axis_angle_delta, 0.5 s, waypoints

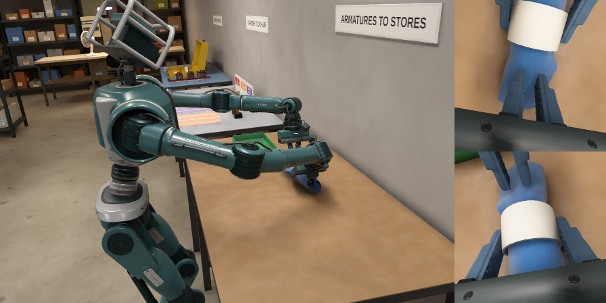R 591 -65 37, 0 75 -67, 100 0 0, 62. L 587 1 63, -1 -21 -98, -100 1 0, 14. Base. Camera 132 -1278 633, 14 92 -36, 98 -18 -6

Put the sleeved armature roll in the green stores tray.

right position: -0.1 0.9 2.6; rotation: 0.61 -0.68 -0.40 0.1; gripper: 5.7
left position: -4.3 5.3 6.7; rotation: 0.99 0.02 0.12 4.4; gripper: 2.7
base: 0.0 0.0 0.1
